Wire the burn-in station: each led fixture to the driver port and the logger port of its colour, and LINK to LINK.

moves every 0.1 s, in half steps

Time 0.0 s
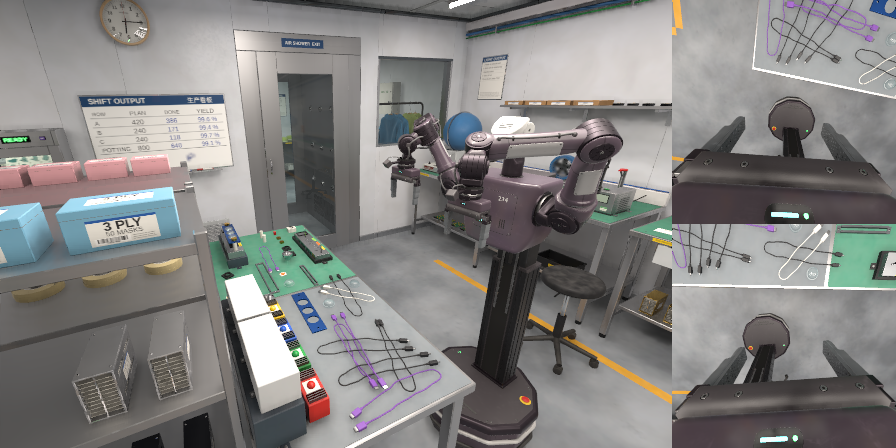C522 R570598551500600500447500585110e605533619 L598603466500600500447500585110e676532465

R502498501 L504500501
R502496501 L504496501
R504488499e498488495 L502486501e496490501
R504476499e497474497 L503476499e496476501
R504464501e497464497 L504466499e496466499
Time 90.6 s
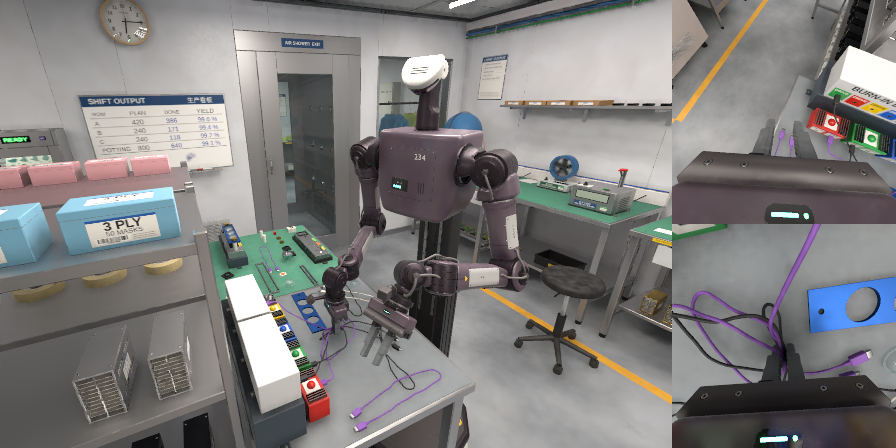C522 R501697480500600500464500593008e541624558 L521644391453579459431496572026e625622449

hold
R503498503
hold
hold
hold
R500506503500500500528
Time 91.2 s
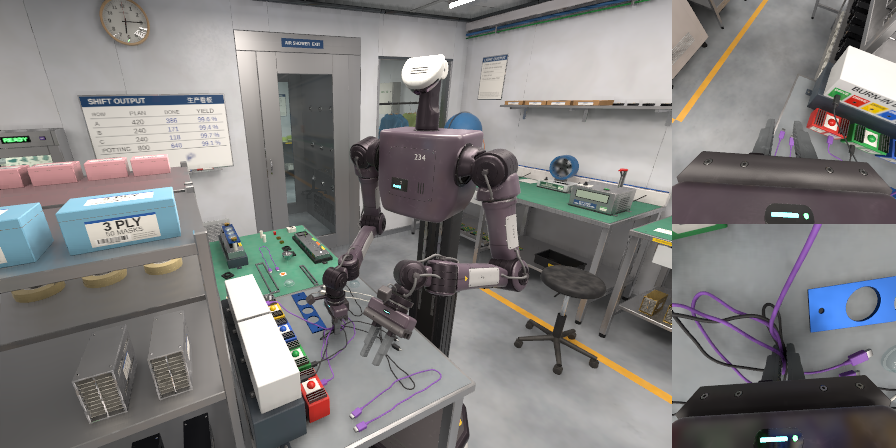C522 R501697480500600500464500593008e541624558 L521644391453579459431496572026e625622449

R500512503
R500508503
hold
R501488501
R501472501
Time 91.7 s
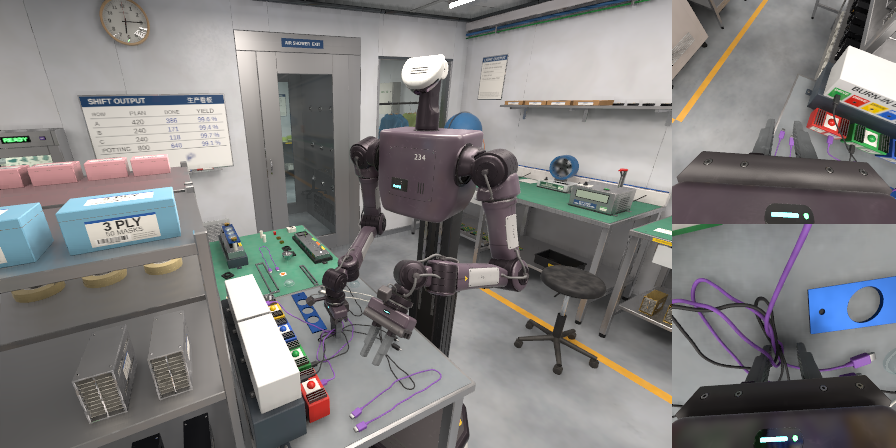C522 R501698480500600501464500593036e541624558 L521644391453579459431496572026e625622449

R501450501
R501430501
R499418499499498501500
R494416497497496503500
R485420487491488506500
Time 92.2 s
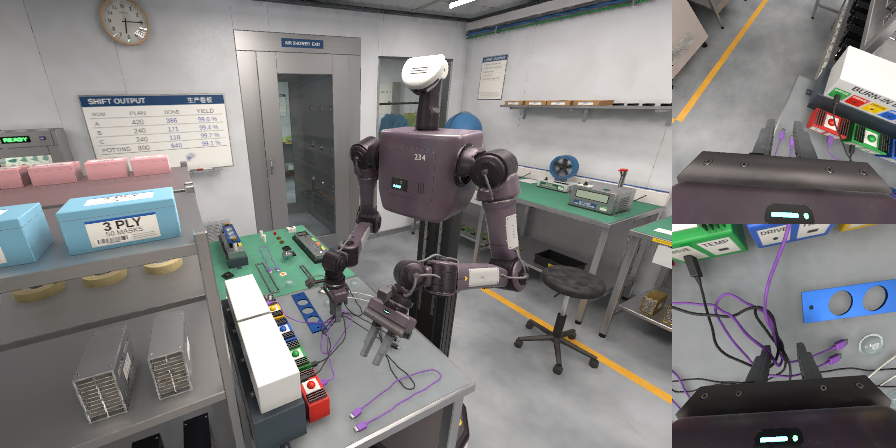C522 R500679479499600499463500593036e536623562 L521644391453579459431496572026e625622449

R475426477487480510500
R471438473484476513500
R469446468481474515500
R468450467481474518500
R466452468483474520500
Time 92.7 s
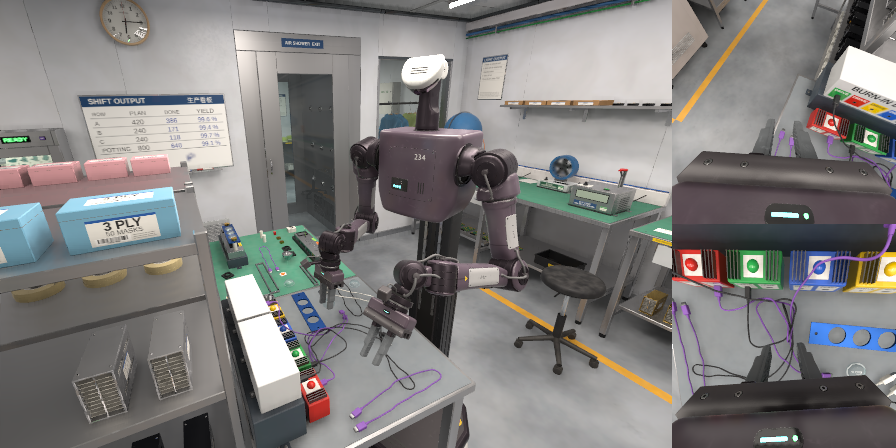C522 R492662471488598483442507581036e534623562 L521644391453579459431496572026e625622449

R468452470484476518500
R469452468486476520500
R471454470486478520500
R473458476488480517500
R483470483491486514500
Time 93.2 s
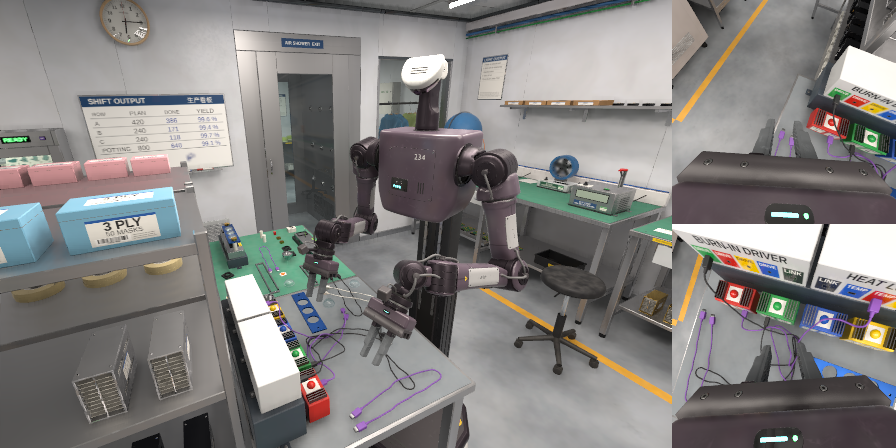C522 R484650462477591466424505565036e533624560 L521644391453579459431496572026e625622449

R490482490494492508500
R496490499499496504500
hold
R501500501
hold
